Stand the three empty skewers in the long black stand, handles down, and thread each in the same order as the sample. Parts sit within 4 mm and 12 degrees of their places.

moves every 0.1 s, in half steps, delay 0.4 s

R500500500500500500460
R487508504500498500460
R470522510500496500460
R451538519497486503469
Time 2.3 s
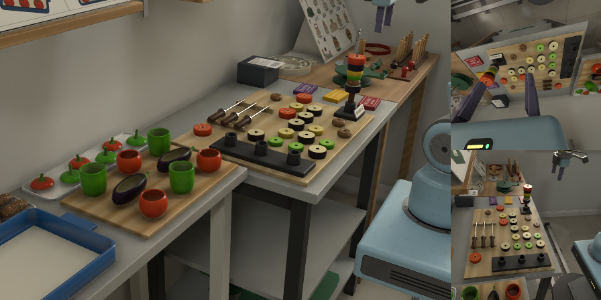C527 R596583573499600500450500414072e627518499

R435552523494472503500
R427558526493460504500
R427558526493452507500
R427556526493448510500
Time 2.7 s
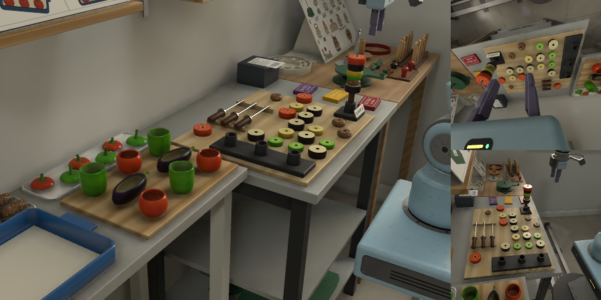C527 R590588576499600499454499411032e623518503

R425558528493448513500
R427558529493448513500
R428558528494450511500
R427558529496450513500
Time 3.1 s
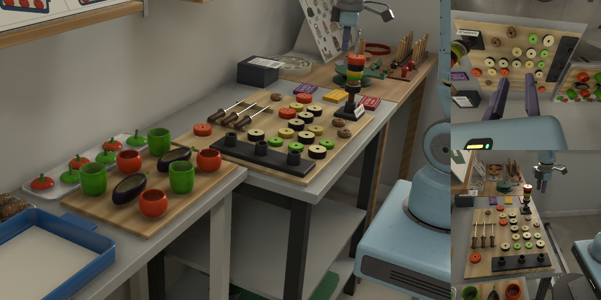C527 R574600581496600492487492401029e609521516

R425558531496448516500
R425558531495448517500
R425558531497450517500
R425558531497450517500
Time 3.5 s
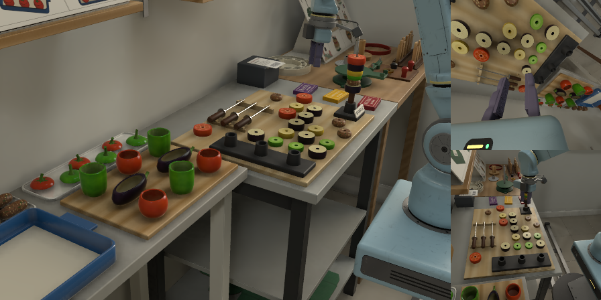C527 R558613587491599485526488404029e597528530

R425560531497450520500
R427564529497452520500
R431566525499458518500
R438564518500468514500
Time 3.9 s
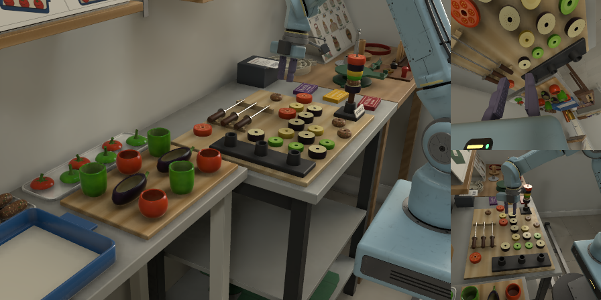C527 R542626594487597478562490422029e588538545

R452560509500482508500
R470548502501492504500
R483534497
R491518497
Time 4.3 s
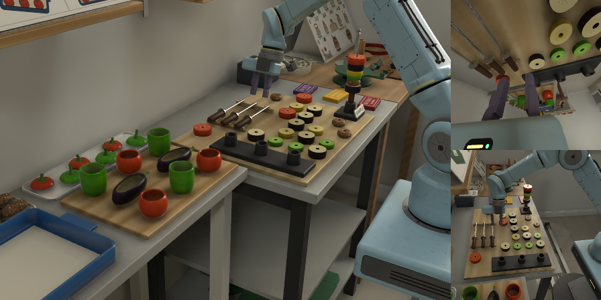C527 R528639598483595472582498443029e582548555

hold
R500502500
hold
hold
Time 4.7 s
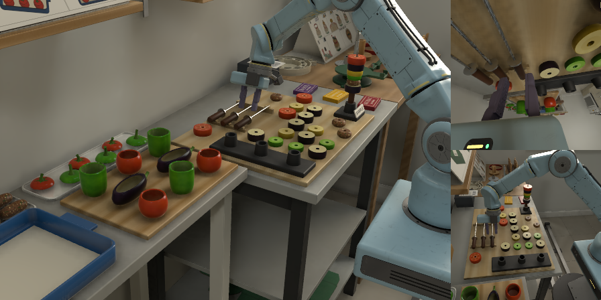C527 R522648598483594471585500448029e577557561

R493520496
R489540492499502501500
R489546489
R493536490
R491522494
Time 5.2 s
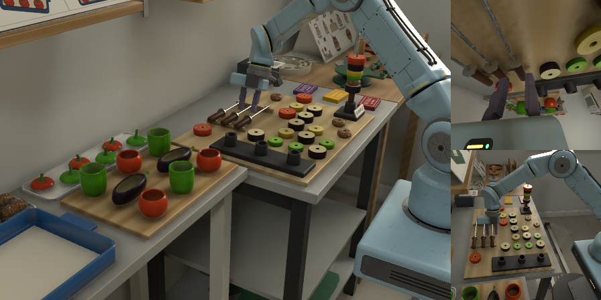C527 R522649598482594472585500447029e576558561

R492512500
hold
hold
R500498500500500500471
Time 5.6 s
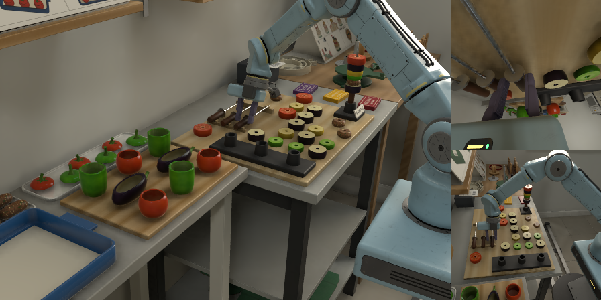C527 R520658596482594471585500447029e574561563

hold
hold
hold
hold
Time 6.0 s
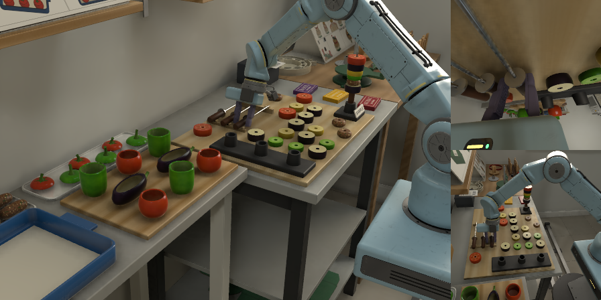C527 R519658596482594471585500447029e574562563

hold
hold
hold
R499476499
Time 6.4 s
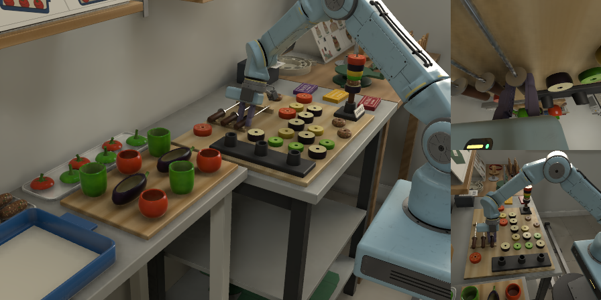C527 R519658596482594471585500447017e574562563

R497452494499506499500e501476479
R497444486490528496500e503470475
R494450480479550493500e504474479
R493462479472564492500
R491470480469568489500
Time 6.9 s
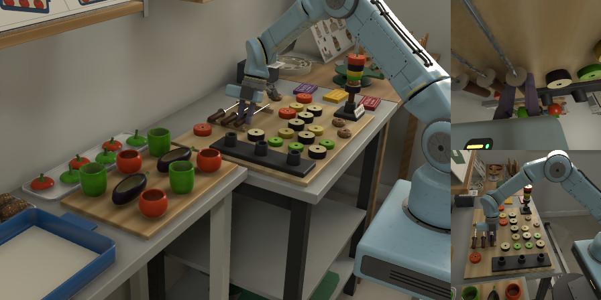C527 R519653596481594471584500445017e574559561

R491476480467566488500
R493476479466564486500
R491478477463564483500
R491480477462562482500
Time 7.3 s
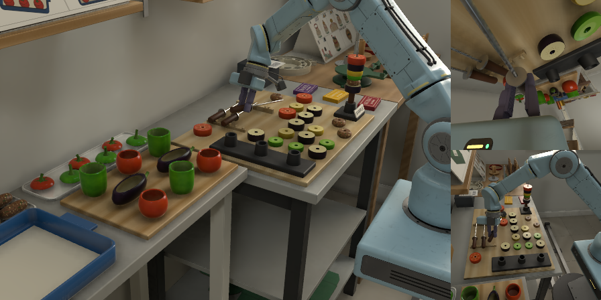C527 R517644592473589463552482417017e575555557

R491482477459560479500
R491482477456558479500
R490486476454554478500
R493486476453552474500
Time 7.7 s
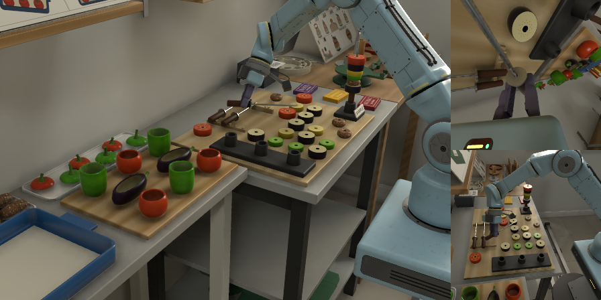C527 R515640587463582455505454411017e575553555

R493488476452550472500
R493490479450548471500e482508493
R491490477450544468500
R490492476449542467500
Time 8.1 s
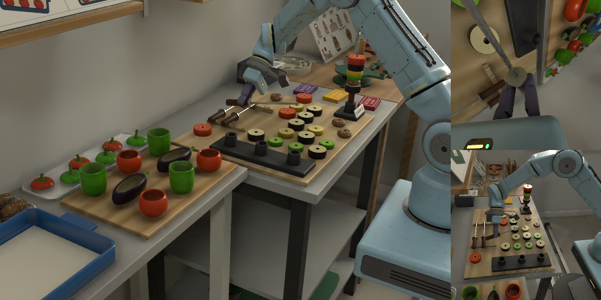C527 R513636582456572446462431439017e573553553

R491494477446540464500
R490496479446536461500
R491496477446532461500
R493498476446530458500
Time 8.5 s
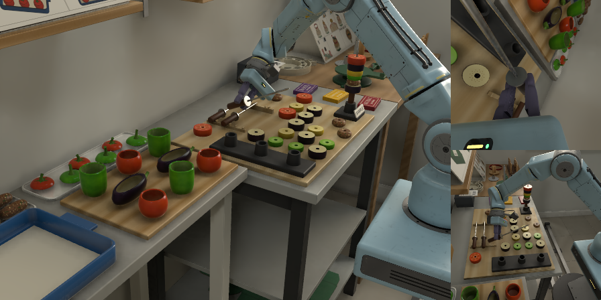C527 R511634577452561437431429485017e569554552

R491500477447528457500
R488502475449526458500
R488502472453520462500
R486502469463514469500
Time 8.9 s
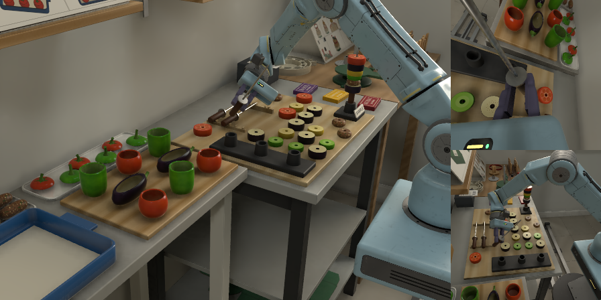C527 R510633572451547427415457530017e566558552

R484504470479508482500
R487504473
R494504486
R499502496500500500500
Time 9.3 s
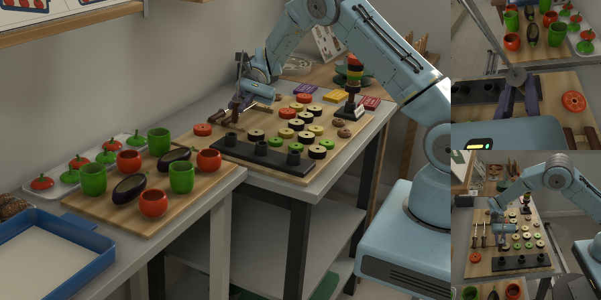C527 R507634566451535420414496551017e561562552

R500500500
hold
hold
R500510500
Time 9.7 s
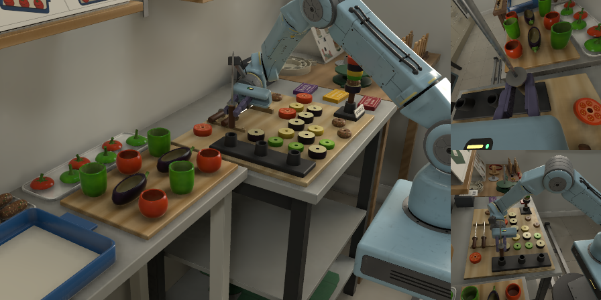C527 R505634562451534420415500553017e560562550

R499522499e489516500
R499524499
R499520499
R501520501
R500526503
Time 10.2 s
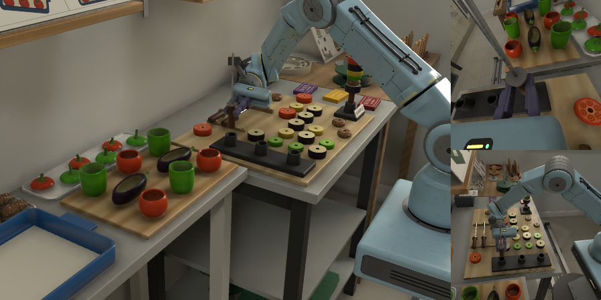C527 R505636562451534420415500553017e559564550

R500530500
R500530500
R500522500
R500514500
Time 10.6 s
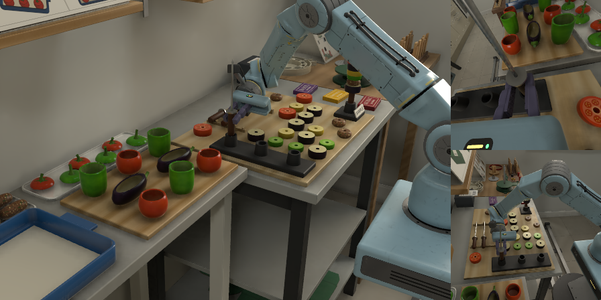C527 R505641562451534420415500553017e557567551

hold
R500502500
hold
hold
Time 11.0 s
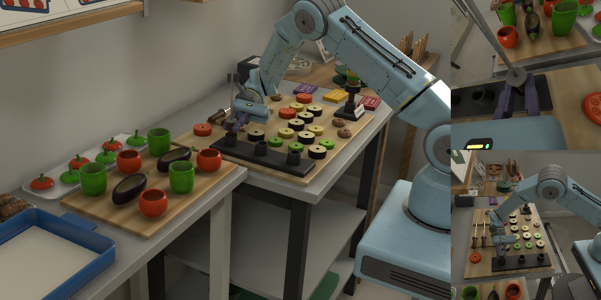C527 R505646562451534420415500553017e556570553

R500500500500500500512
hold
hold
hold
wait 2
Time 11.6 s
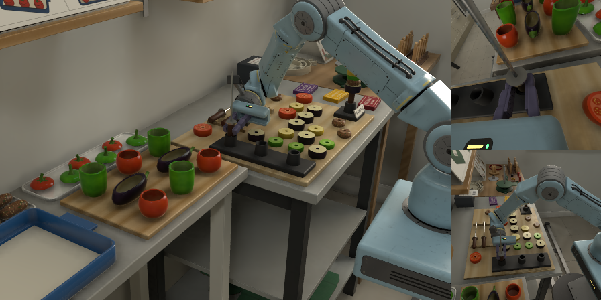C527 R505647562451534420415500553020e556570553

R510486518
R519472538503498503500
R525466549519490515500
R525466546534482531500
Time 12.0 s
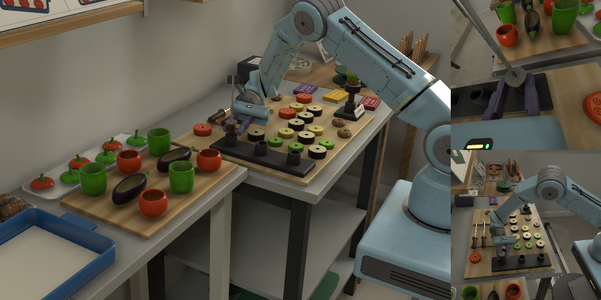C527 R505647562451534420415500553029e556570553

R519470538544476541500
R514478531550470543500
R510482524550466543500e520474497
R513484524550464543500
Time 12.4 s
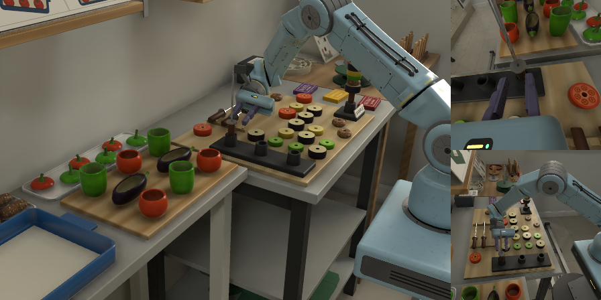C527 R510640571452539421412483545029e562566557

R510486524550462540500
R510488527550458540500
R509488525549456539500
R510490527547456538500
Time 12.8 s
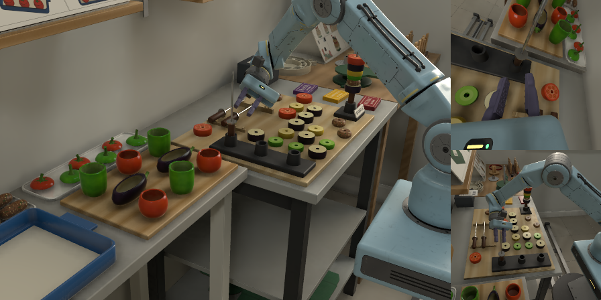C527 R512636577455552427418444510029e568561557

R509494528546452536500
R507496530544450535500
R505500530544450532500
R505502530543446531500
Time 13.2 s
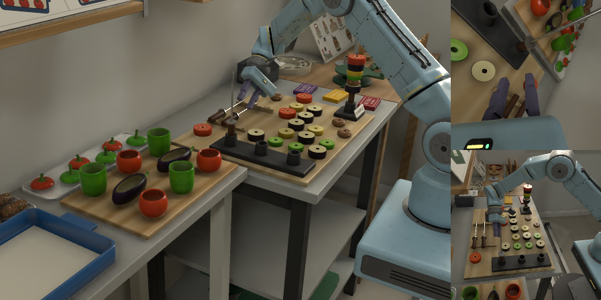C527 R515633583460565435443427462029e573557558

R502506530541444529500
R500512531540444528500
R499514530538442526500e497508506
R496516530538440524500e494510506
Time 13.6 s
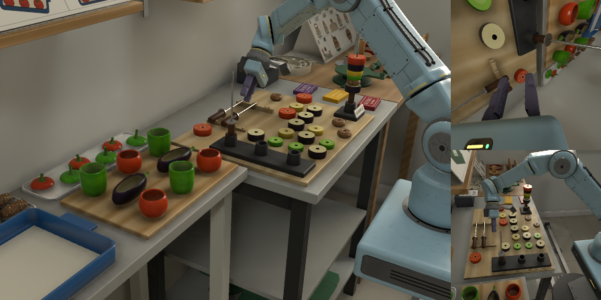C527 R516633589466576444483437424029e576556560

R495516528537438522500
R496518530537436519500
R493522530534436517500
R493526527531438514500
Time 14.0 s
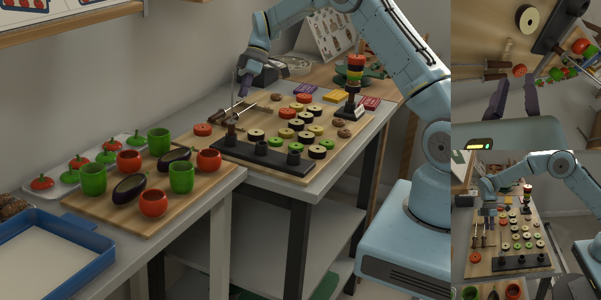C527 R515636596473585455531463412029e576558561

R492532523526446511500
R489538517520458508500
R490538510511476506500
R493530501
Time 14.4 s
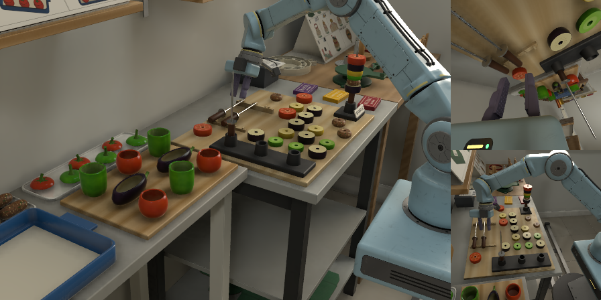C527 R514641602480592466573491432029e576561564

R496516499
hold
hold
hold
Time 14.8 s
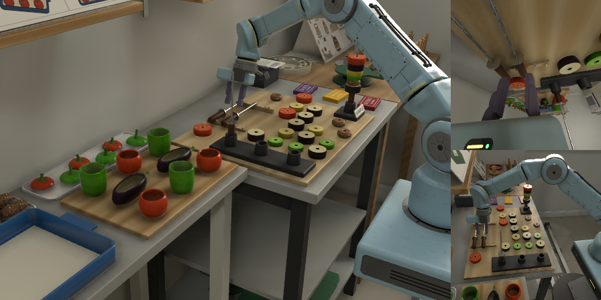C527 R512648605482594471585500448029e574566566

hold
R497520492
R494540486
R491544486497502500500
R493534490
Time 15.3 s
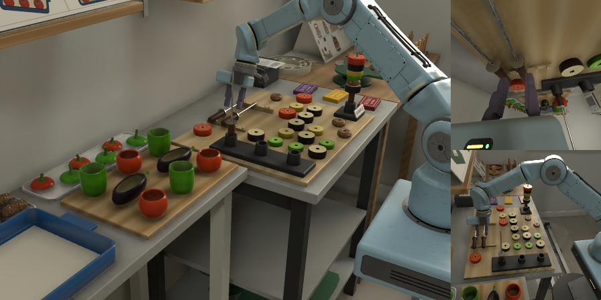C527 R512649604482594471585500448029e574566566

R494520494
R493510499
R496504501
hold
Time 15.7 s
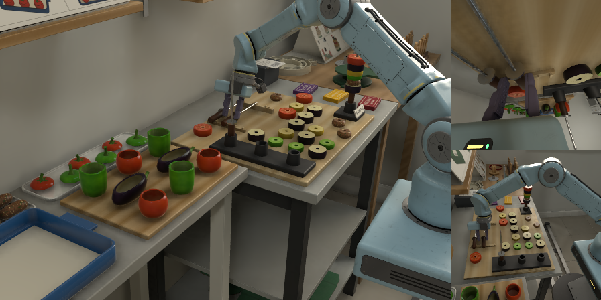C527 R511657602482594470585500447029e572569567

hold
R500500500500500500471
hold
hold
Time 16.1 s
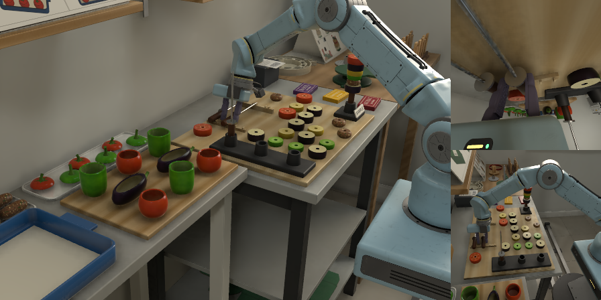C527 R510658602482594470585500447029e571570568

hold
hold
hold
hold
hold
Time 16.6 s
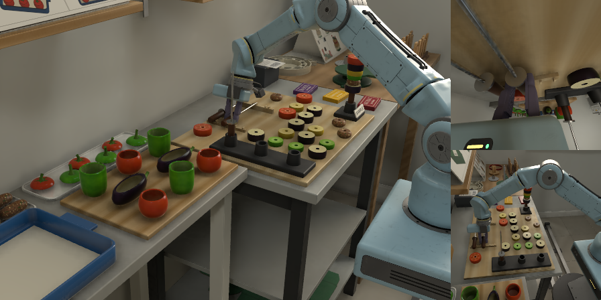C527 R510658602482594470585500447017e571570568

R501474499501500501500
R504448493500504500500
R510436479490524496500
R514444466479546490500
R517456463472558486500e511462474
R514468463467562485500e505472477
